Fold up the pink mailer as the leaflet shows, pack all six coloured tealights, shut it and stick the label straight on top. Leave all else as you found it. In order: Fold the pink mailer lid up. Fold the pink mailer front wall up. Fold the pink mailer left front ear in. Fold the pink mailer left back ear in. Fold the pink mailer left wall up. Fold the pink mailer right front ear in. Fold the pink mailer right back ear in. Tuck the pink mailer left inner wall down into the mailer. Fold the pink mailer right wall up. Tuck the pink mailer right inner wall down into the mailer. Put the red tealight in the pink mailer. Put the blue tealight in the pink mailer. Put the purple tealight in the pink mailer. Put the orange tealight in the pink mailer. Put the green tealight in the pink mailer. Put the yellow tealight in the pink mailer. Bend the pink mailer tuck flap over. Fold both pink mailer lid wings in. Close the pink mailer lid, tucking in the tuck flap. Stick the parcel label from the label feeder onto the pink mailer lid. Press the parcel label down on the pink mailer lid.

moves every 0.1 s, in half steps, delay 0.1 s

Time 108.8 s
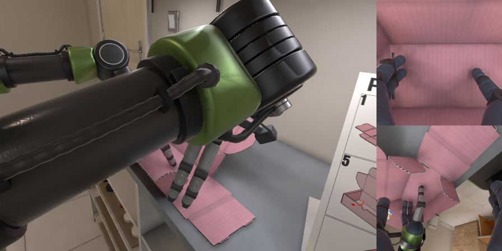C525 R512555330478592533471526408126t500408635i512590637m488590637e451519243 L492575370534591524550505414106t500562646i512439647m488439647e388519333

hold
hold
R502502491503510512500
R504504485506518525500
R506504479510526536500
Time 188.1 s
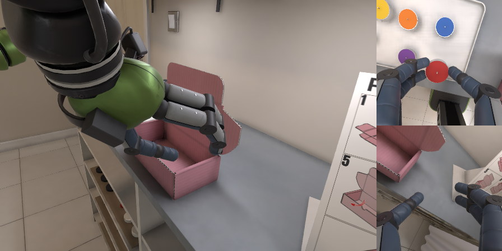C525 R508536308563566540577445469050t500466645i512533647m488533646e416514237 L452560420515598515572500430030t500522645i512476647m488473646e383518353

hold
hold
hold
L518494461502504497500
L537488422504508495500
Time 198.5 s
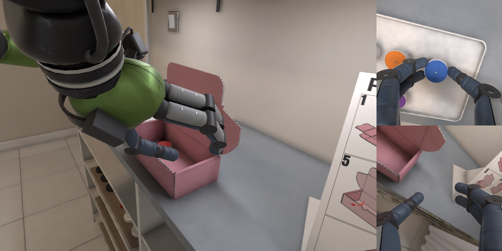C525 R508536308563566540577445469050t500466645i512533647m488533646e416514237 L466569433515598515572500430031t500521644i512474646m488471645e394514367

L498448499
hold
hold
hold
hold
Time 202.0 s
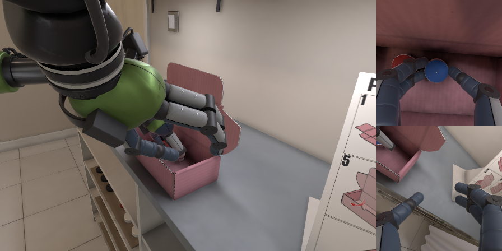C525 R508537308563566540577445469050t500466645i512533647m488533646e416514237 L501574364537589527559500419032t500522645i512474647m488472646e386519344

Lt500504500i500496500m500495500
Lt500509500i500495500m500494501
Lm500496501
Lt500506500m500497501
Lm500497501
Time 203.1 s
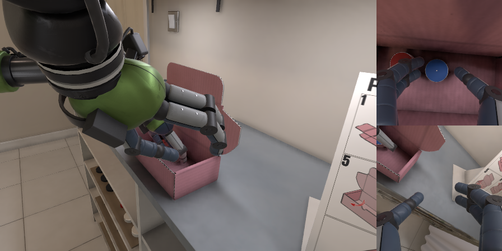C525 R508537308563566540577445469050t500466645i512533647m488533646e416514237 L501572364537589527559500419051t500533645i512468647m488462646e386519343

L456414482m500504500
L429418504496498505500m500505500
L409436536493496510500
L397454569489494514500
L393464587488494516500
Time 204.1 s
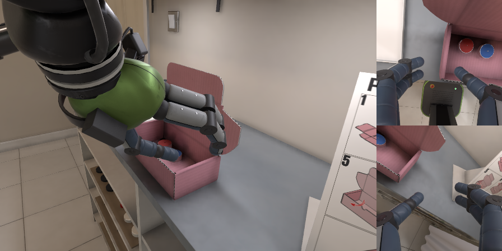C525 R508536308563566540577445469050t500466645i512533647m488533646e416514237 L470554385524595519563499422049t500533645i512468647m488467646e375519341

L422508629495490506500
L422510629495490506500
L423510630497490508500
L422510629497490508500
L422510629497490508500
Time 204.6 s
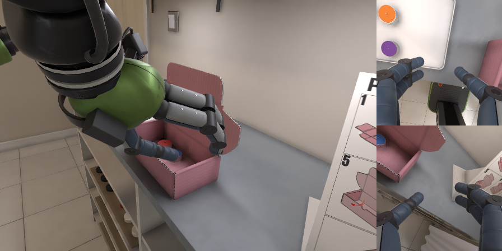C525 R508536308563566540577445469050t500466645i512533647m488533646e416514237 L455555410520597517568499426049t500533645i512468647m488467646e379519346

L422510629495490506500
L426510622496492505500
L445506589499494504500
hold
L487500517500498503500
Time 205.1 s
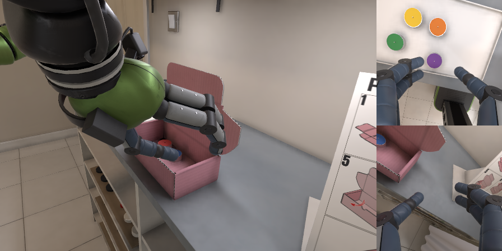C525 R508536308563566540577445469050t500466645i512533647m488533646e416514237 L441558432516598515572499430049t500533645i512468647m488467646e384517358

hold
hold
hold
hold
hold
hold
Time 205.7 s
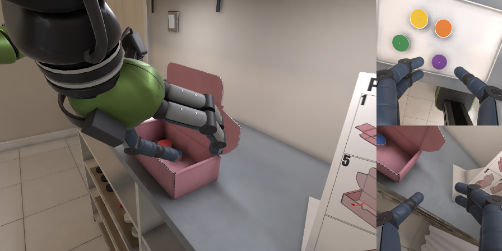C525 R508536308563566540577445469050t500466645i512533647m488533646e416514237 L440558434515598515572500431049t500533645i512468647m488467646e384517360

L500498497
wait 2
L501532498t500505500i500495500m500496500
L501562498
L500578497m500496500
L498572499
L498562499
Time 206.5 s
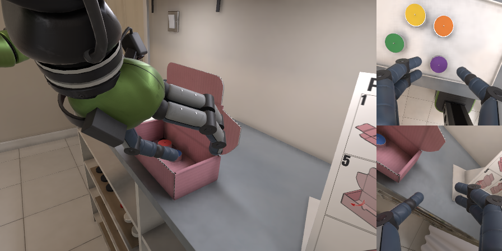C525 R508536308563566540577445469050t500466645i512533647m488533646e416514237 L441565434514598515572500430057t500537645i512464647m488464646e384517359

L498552499
L498534499
hold
hold
hold
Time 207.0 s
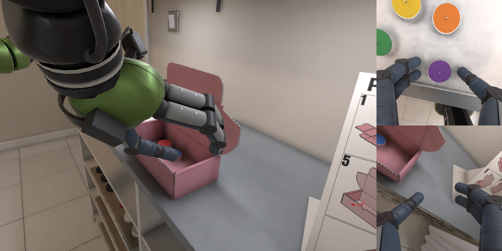C525 R508536308563566540577445469050t500466645i512533647m488533646e416514237 L440574434514598515572500431058t500538645i512463647m488464646e384517359

hold
Lt500495500i500505500m500505501
hold
Lt500495500i500505500
Lt500495500i500505500m500505500
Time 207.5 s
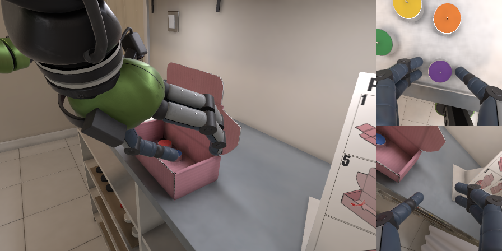C525 R508536308563566540577445469050t500466645i512533647m488533646e416514237 L440574434514598515572501431051t500534645i512467647m488465647e384517359

Lt500495500i500505500m500505500
Lt500495500i500505500
Lt500495500i500505500m500505500
Lt500495500i500505500
Lt500495500i500505500m500505500
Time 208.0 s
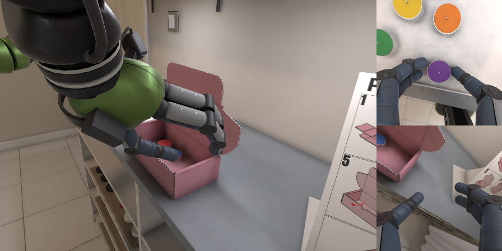C525 R508536308563566540577445469050t500466645i512533647m488533646e416514237 L440574434514598515572501431040t500527645i512474647m488466646e384517359

Lt500495500i500505500m500500501
Lt500499500i500501500
Lt500497499i500503499m500503500
Lt500495498i500505498m500506499
Lt500492498i500507498m500508499
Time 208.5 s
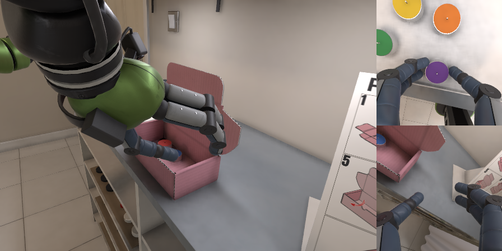C525 R508536308563566540577445469050t500466645i512533647m488533646e416514237 L440574434514598515572501431035t500523645i512476647m488466647e384517359

Lt500493498
L500502497t500493498i500509498
Lt500493498i500510498
hold
Lm500504500
Li500510497
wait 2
L500490497
L500468497
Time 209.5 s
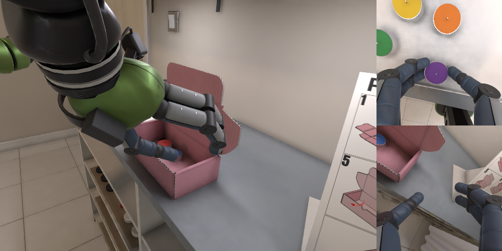C525 R508536308563566540577445469050t500466645i512533647m488533646e416514237 L440574434514598515572501431030t500521645i512477647m488471646e384517359

L500436497
L498404499
L497404498
L498432499
hold
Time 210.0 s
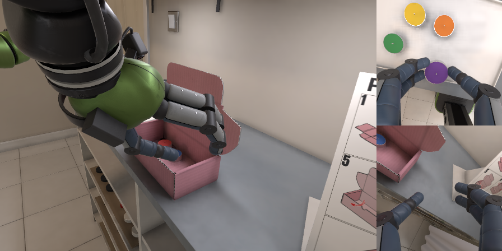C525 R508536308563566540577445469050t500466645i512533647m488533646e416514237 L440563434515598515572500431030t500521645i512477647m488472646e384517359

L500488497
hold
hold
hold
hold
L522494461501502498500
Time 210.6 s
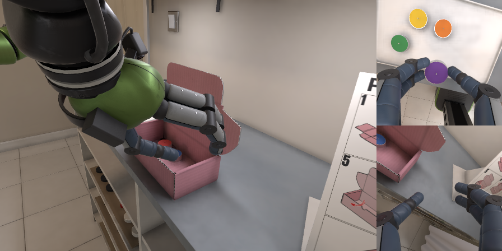C525 R508536308563566540577445469050t500466645i512533647m488533646e416514237 L440558434515598515572500431030t500521645i512477647m488472646e384517360

L543490424502506497500
L560488392504508495500
L567486380505508494500
L569486377505508494500
L569486377505508494500
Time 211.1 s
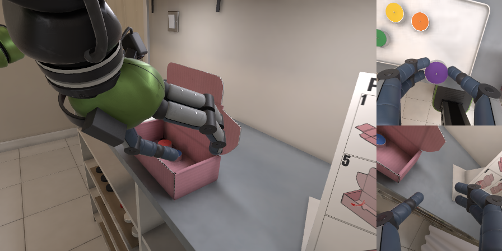C525 R508536308563566540577445469050t500466645i512533647m488533646e416514237 L448557421517597516570500428030t500521645i512477647m488472646e382518352

L569486377505510494500
L569488377505510494500
L569488377502510494500
L568488378502508494500
L571490381502508491500
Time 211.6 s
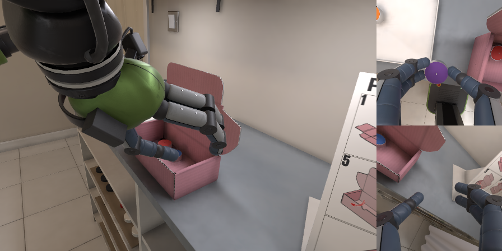C525 R508536308563566540577445469050t500466645i512533647m488533646e416514237 L463555397521596519565501424030t500521645i512477647m488472646e377519343

L576496384501510488500
L584506390502510484500
L590514395499510482500
L594518401499510479500
L597520403497510478500
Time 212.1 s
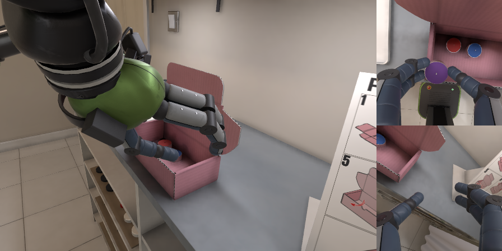C525 R508536308563566540577445469050t500466645i512533647m488533646e416514237 L479555374529594519561498420030t500521645i512477647m488472646e376519341

L597522403498510476500
L596524407499510479500
L584536433499508484500
L574550463499506489500
L561562489
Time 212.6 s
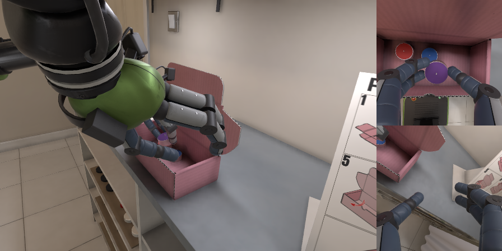C525 R508536308563566540577445469050t500466645i512533647m488533646e416514237 L498559356542589516555489417030t500521645i512477647m488472646e381519342

L552566502
L535560504
L518548503
L504532501
hold
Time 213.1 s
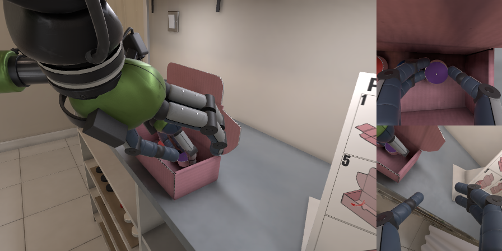C525 R508537308563566540577445469050t500466645i512533647m488533646e416514237 L508571355544588515553488416030t500521645i512477647m488472646e390518344

hold
hold
hold
Lt500495499i500508498m500502500
Lt500498499i500503499m500501500
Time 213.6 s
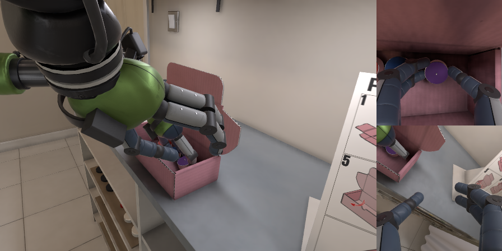C525 R508536308563566540577445469050t500466645i512533647m488533646e416514237 L508573355545588515553487416030t500522645i512477647m488472646e390518344

Lt500501500i500499500m500499500
L498502499500500500500t500502500i500498500m500497500
Lt500503500i500496500m500496500
L497502500t500504500i500495500m500494501
Lt500509500i500492500m500490501
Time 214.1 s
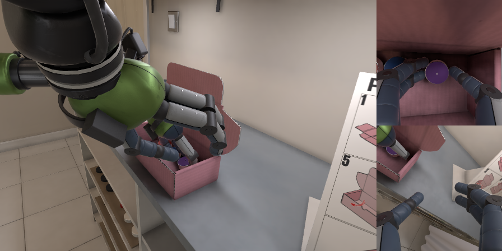C525 R508537308563566540577445469050t500466645i512533647m488533646e416514237 L509573355545588515553488416035t500525645i512474647m488471645e390518344

Li500494500m500488501
Lm500487502
Lm500487502
Lm500488502
Lm500488501
L494502501m500488501
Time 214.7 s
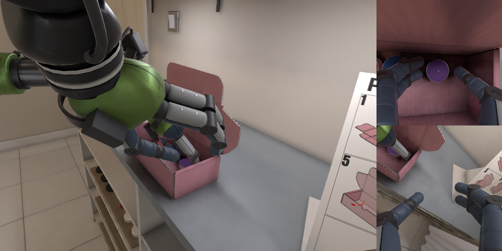C525 R508536308563566540577445469050t500466645i512533647m488533646e416514237 L509573355545588515553488416050t500533645i512468647m488465646e390518344

L494488501m500488501
L492468501m500489501
L472442497
L450422497m500504500
L426424511499494504500m500510500
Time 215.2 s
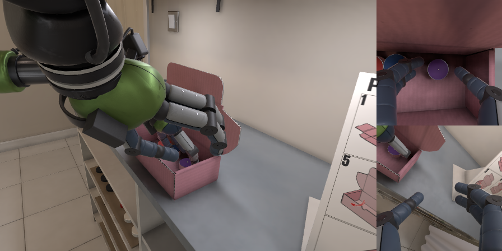C525 R508537308563566540577445469050t500466645i512533647m488533646e416514237 L508569355545588515553488416056t500533645i512468647m488454647e389518344

L413438534500488510500m500513500
L405454561499480514500
L404466580501476518500
L402474591500472520500
L401476596500472523500
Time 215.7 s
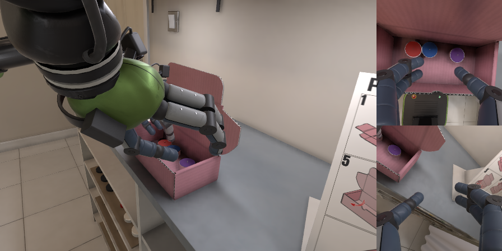C525 R508536308563566540577445469050t500466645i512533647m488533646e416514237 L491557362538591518560490421049t500533645i512468647m488466647e378519342

L403480597499470522500
L409482602500470520500
L425490611498468516500
L441498623497464510500
L455504632495462506500
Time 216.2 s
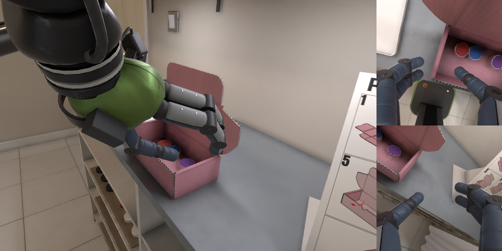C525 R508536308563566540577445469050t500466645i512533647m488533646e416514237 L473554382522595523575498434049t500533645i512468647m488467647e374519340

L461506636495460504500
L464508636495460504500
L462508635495462504500
L462508635498462503500
L461508636498462503500
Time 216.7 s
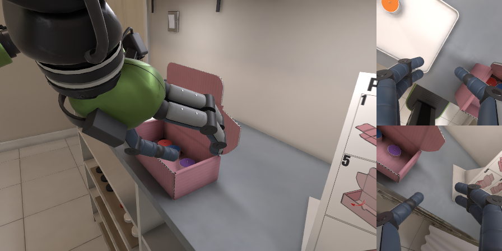C525 R508537308563566540577445469050t500466645i512533647m488533646e416514237 L465555408513597523590499456049t500533645i512468647m488467647e380519345

L461508636498460503500
L462506635495460504500
L462506635495460504500
L466506627496464502500
L474504593499474502500
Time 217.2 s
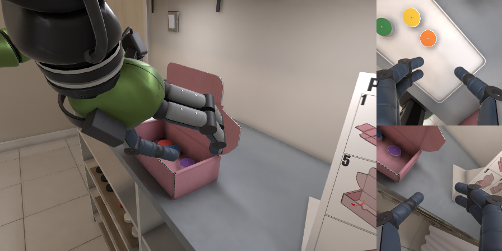C525 R508536308563566540577445469050t500466645i512533647m488533646e416514237 L457557435505598521598499481049t500533645i512468647m488467647e387517357

hold
hold
hold
L498498499
hold
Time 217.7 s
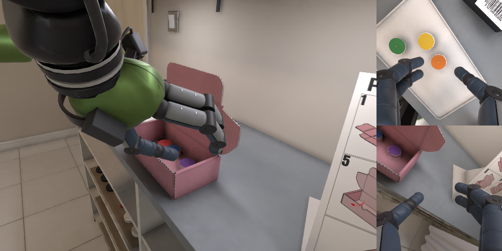C525 R508536308563566540577445469050t500466645i512533647m488533646e416514236 L454558447502598521600500493049t500533645i512468647m488467647e390515364

L498504499t500505501i500496500m500497500
L497532500m500496500
L497560500t500504500i500496500
L498576499
L498572499
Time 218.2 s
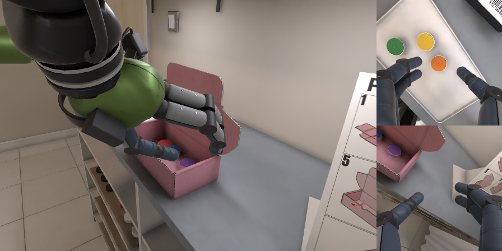C525 R508536308563566540577445469050t500466645i512533647m488533646e416514237 L454561447501598521600500493057t500538646i512464647m488464647e390515364

L498562499
L498550499
L498534499
hold
hold
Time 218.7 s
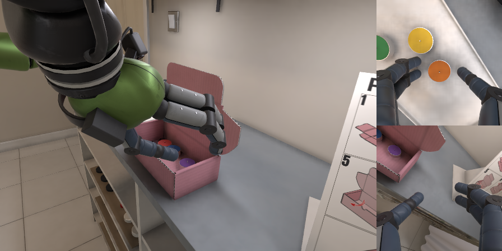C525 R508536308563566540577445469050t500466645i512533647m488533646e416514237 L454574447501598521600500493058t500538645i512463647m488463647e390515364

hold
hold
Lt500496500i500504500m500504500
Lt500495500i500505500m500505500
Lt500495500i500505500
Lt500495500i500505500m500505500
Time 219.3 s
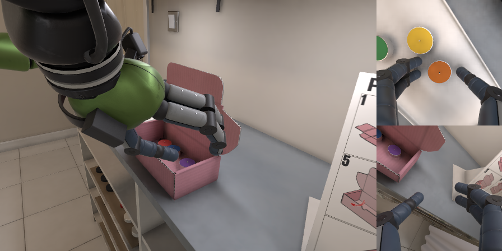C525 R508537308563566540577445469050t500466645i512533647m488533646e416514237 L454574447501598521600501493054t500535645i512466647m488463647e390515364

Lt500495500i500505500m500505500
Lt500495500i500505500m500505500
Lt500495500i500506500m500501500
Lt500495500i500506500m500499500
Lt500495500i500506500m500499500
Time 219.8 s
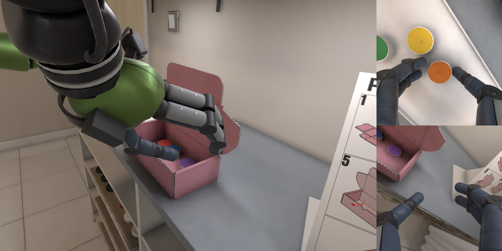C525 R508536308563566540577445469050t500466645i512533647m488533646e416514237 L454574447501598521600501493043t500528645i512473647m488464646e390515364

Lt500495500i500506500m500500501
Lt500495500i500502500
Lt500498499i500503499m500503500
Lt500495498i500506498m500506500
Lt500493497i500509497m500508499
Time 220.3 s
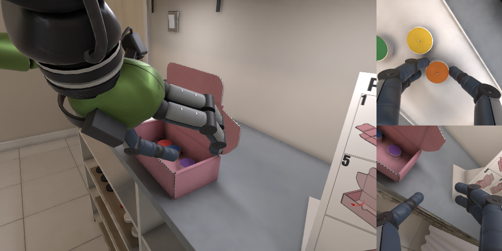C525 R508536308563566540577445469050t500466645i512533647m488533646e416514237 L454574447501598521600501493036t500523646i512476647m488464647e390515364

hold
Lt500493498i500509497
Lt500493498i500510497m500503500
Lt500495499i500505499m500504500
Li500503500m500506500
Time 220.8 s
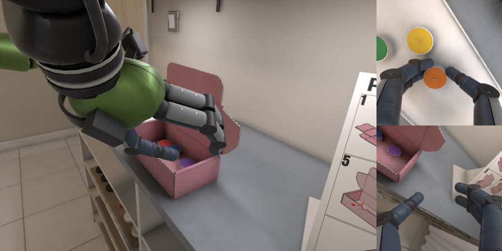C525 R508536308563566540577445469050t500466645i512533647m488533646e416514237 L454574447501598521600501493024t500518643i512484645m488469646e390515364

Lt500496500m500505500
Li500502500m500505500
Lt500497500i500503500m500504500
L500498497t500497500i500503500m500505500
L500478497t500497500i500503500
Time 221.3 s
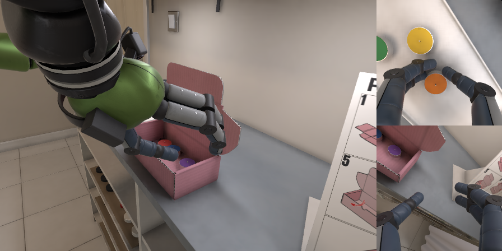C525 R508536308563566540577445469050t500466645i512533647m488533646e416514237 L454574447501598521600500493015t500513643i512488645m488473646e390515364

L500454497t500497500i500503500m500504500
L498418499t500497499i500503499m500504499
L497400498t500497499i500503499
L497416498t500501502i500500502m500502501
Lt500502503
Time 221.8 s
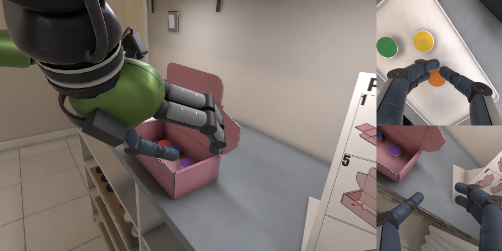C525 R508536308563566540577445469050t500466645i512533647m488533646e416514237 L454565447502598521600500493006t500508642i512492644m488479645e389515364

Lt500501502i500500502m500502501
Lt500498501i500503501m500504501
Lt500496500i500504500
Li500504500m500504500
Lt500502501i500497500m500506500
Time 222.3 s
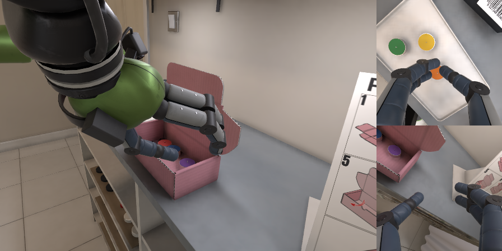C525 R508536308563566540577445469050t500466645i512533647m488533646e416514237 L454559447501598521600500493003t500508645i512493647m488482647e390515364

L498498496500508500500t500514501i500485500m500497500
L498498493500518500500t500523500i500477500m500487500
L497496490500528500500t500523500i500477500m500483500
L497496488500534500500
L498496486500536500500
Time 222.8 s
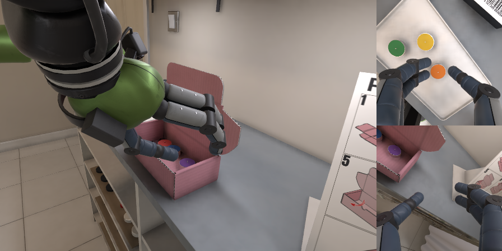C525 R508536308563566540577445469050t500466645i512533647m488533646e416514237 L454558447503598521599500485034t500526646i512476647m488475647e390515364

L498496486500536500500
L497496488500536500500
L497496488500536500500
L499496489500536500500
L499496489498536499500
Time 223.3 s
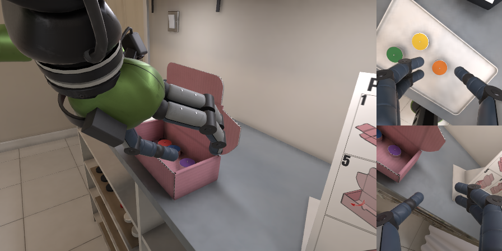C525 R508536308563566540577445469050t500466645i512533647m488533646e416514237 L454558444508598520592500462048t500533646i512468647m488468647e390515366

L499496489498536499500
L497496488500536500500
L497496488500536500500
L497496488500536500500
L499496489500528500500
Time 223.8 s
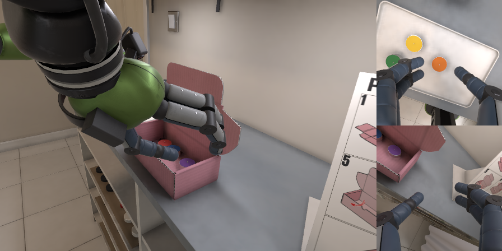C525 R508536308563566540577445469050t500466645i512533647m488533646e416514237 L453558442513598517580500440049t500533646i512468647m488468647e390514368

hold
L498498496499508502500
hold
hold
hold
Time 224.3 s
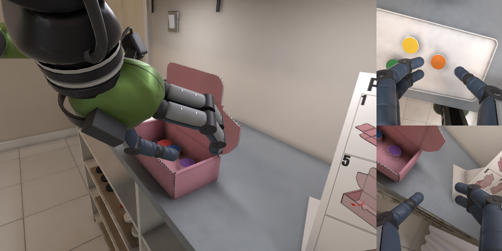C525 R508536308563566540577445469050t500466645i512533647m488533646e416514237 L453557441514598515572500430049t500533646i512468647m488468647e391513370

L498530499t500501500i500499500m500498500
L500562500t500505500i500495500m500495500
L498578499
L500574497
L500562497
